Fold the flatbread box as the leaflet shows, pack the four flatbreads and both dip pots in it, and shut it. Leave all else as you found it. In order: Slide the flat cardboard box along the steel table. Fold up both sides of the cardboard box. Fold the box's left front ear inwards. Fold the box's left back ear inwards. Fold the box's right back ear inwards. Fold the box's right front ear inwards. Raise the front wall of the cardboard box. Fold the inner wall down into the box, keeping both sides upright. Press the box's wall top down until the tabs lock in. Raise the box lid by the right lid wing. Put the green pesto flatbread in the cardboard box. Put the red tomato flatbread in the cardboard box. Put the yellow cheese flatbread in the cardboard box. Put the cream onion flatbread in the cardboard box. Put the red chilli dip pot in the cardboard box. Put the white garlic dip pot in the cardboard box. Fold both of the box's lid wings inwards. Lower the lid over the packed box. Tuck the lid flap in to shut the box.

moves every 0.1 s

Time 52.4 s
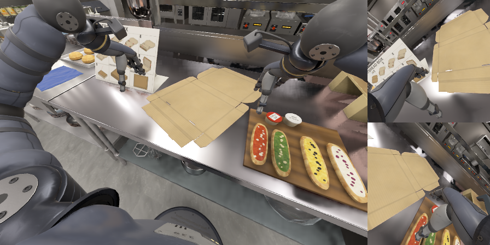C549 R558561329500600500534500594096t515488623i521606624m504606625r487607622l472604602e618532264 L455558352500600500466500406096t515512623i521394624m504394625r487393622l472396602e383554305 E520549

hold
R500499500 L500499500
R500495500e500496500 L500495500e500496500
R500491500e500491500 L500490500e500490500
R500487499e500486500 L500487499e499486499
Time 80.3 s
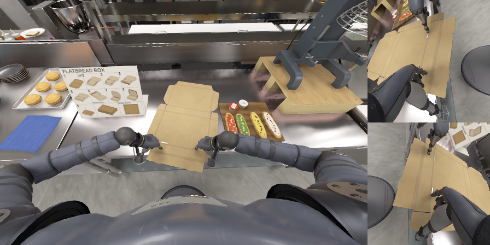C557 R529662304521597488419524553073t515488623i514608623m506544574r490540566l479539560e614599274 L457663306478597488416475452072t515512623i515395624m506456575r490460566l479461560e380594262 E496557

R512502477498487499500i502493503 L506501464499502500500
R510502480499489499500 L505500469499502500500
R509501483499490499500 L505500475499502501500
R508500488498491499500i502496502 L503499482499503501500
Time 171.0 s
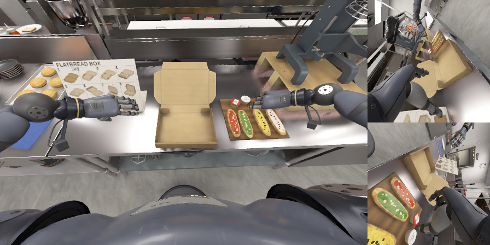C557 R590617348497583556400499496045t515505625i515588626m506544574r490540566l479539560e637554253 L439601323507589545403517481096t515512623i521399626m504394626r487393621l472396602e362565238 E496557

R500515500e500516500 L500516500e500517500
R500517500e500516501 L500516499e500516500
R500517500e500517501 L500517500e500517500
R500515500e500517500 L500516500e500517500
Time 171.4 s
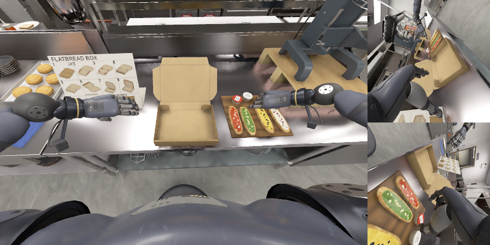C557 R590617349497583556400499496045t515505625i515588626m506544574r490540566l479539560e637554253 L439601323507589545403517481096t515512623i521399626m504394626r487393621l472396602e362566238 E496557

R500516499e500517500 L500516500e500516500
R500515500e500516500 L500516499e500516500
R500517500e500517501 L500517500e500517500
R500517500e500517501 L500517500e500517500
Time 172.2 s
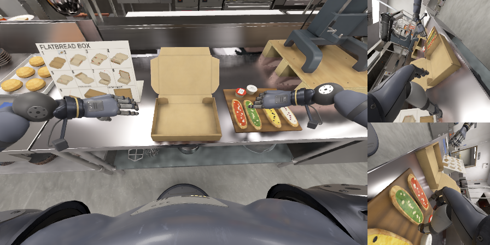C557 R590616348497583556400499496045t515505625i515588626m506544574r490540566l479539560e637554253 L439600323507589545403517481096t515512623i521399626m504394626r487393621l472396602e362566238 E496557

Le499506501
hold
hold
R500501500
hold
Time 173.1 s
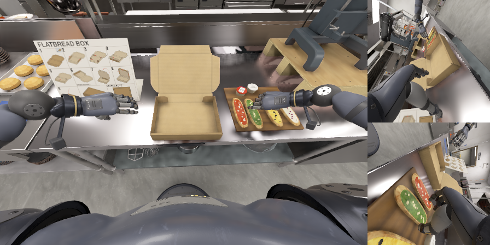C557 R590619349496583556400499496045t515505625i515588626m506544574r490540566l479539560e637556253 L439598323507589545403517481096t515512623i521399626m504394626r487393621l472396602e362566238 E496557

R501522500
R501518500
R500513500
R500509499
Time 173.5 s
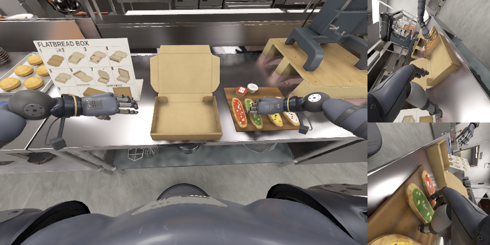C557 R590627349497583556400500495045t515505625i515588626m506544574r490540566l479539560e636560254 L439598323507589545403517481096t515512623i521399626m504394626r487393621l472396602e362566238 E496557

R500505499
R500502500
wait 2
Rt501505500i500496500
L500500500
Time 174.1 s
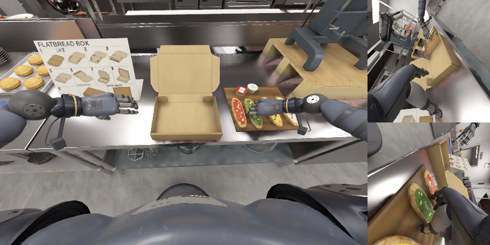C557 R590628349497583556400500496044t514506624i515587626m506544574r490540566l479539560e636561255 L439598323507589545403518481096t515512623i521399626m504394626r487393621l472396602e362566239 E496557

hold
Rt501504500i501496500
Rt501504500i501496500
Rt501504500
Rt501504500i500495500
Rt501504500
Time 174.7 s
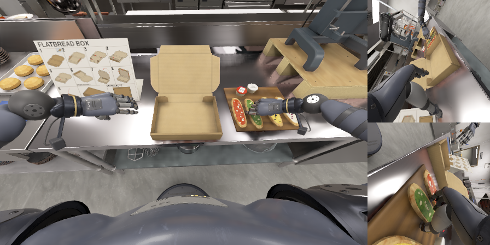C557 R590628349497583556400500496037t514511624i514583625m506544574r490540566l479539560e636561255 L439598323507589545403517481096t515512623i521399626m504394626r487393621l472396602e362565238 E496557

Rt501504500i500495500
Ri501495500
Rt502500500i501499500
Rt502504500i501495500m500500499r500500499l500500499
Rt502509500i502491500m500500497r500500497l500500498
Rt502510499i502489499l501500497
Rt502511499m500500497r500500497
Ri501489499m500500497r500500497l501501497
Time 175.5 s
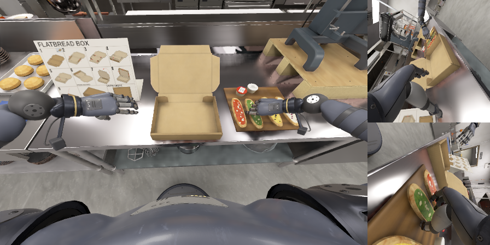C557 R590628349497583556400500496034t514513624i515581625m506544571r490540563l479539557e636561255 L439598323507589545403517481096t515512623i521399626m504394626r487393621l472396602e362565238 E496557

Ri501489499m500500497r500500497
Rm500500497r500500497l500500498
Rm500500497r500500497l500500498
R500499500
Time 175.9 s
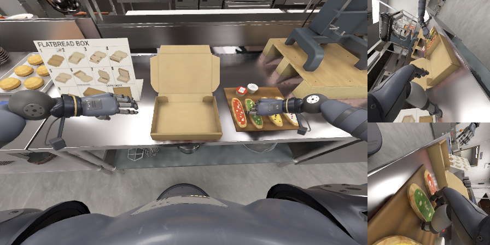C557 R590628349497583556400500496034t514513624i514581625m506544567r490540559l479540554e636561255 L439598323507589545403517481096t515512623i521399626m504394626r487393621l472396602e362565238 E496557

R500496500m500500497r500501497l500501498
R500490500
R500483500
R497480500t500510499m500501498r499501499l500501499
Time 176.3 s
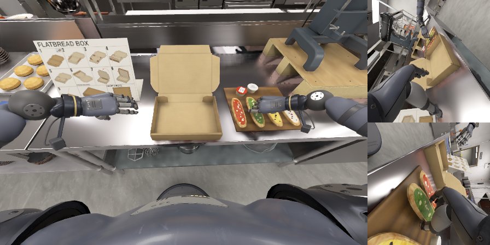C557 R590623349497583556400500496034t515513624i515581625m506544564r490541557l479541552e636559254 L439598323507589545403517481096t515512623i521399626m504394626r487393621l472396602e362565238 E496557

R490480499
R478482498
R463485498r500502499
R450489497
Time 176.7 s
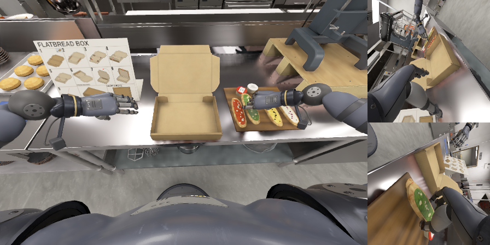C557 R581617348497583556400500496035t515513624i515581625m506545563r490542556l478541551e636558255 L439598323507589545403517481096t515512623i521399626m504394626r487393621l472396602e362565238 E496557

R442491497e494523516
R438493496e490527523
R438494496
R438497496499501501500
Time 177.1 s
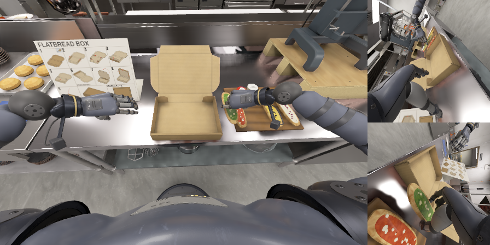C557 R551613346497583556400500496035t515513624i515581625m506545563r490543556l478541551e632570264 L439599323507589545403517481096t515512623i521399626m504394626r487393621l472396602e362565238 E496557

R438498496
R438499496500501500500
R437501495
R437502495500501500500
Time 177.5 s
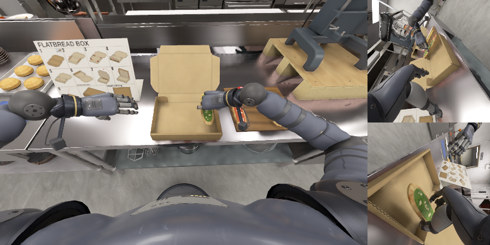C557 R523614344498583555400500497035t515513624i515581625m506545563r490543556l478541551e618587281 L439599323507589545403517481096t515512623i521399626m504394626r487393621l472396602e362565238 E496557

R438504496
R439506496t499510499
R439509495500501500500 L500500500
R441511495
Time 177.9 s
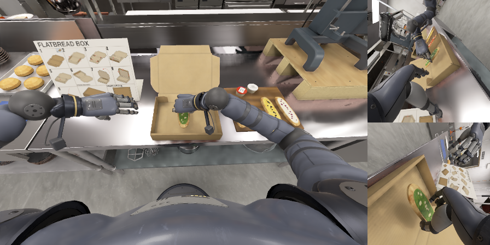C557 R496617342499583555400500498034t514513624i515581625m506545563r490543556l478541551e595599294 L439599323507589545403517481096t515512623i521399626m504394626r487393621l472396602e362565238 E496557

R445514495
R457517496
R473520498
R487521499
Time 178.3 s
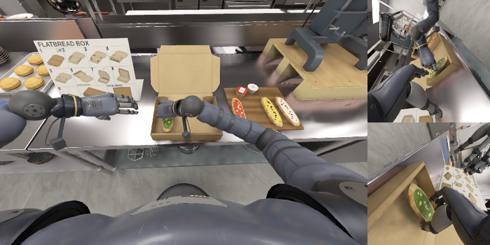C557 R479625341499583555400500499034t514513624i515581625m506545563r490543556l478541551e578606298 L439599323507589545403518481096t515512623i521399626m504394626r487393621l472396602e362565238 E496557

R497519499
R501515499
R501511500
R500507500
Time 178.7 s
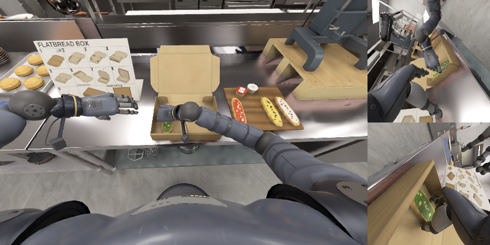C557 R479631341499583555400500498034t514513624i515580625m506545563r490543556l478541551e577608296 L439599323507589545403517481096t515512623i521399626m504394626r487393621l472396602e362565238 E496557

hold
R501502500500500500500
hold
hold
R500500500500500500500
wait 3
Rt501507500i501493500
Rt500502500i500498500
Rt500499500i500501500
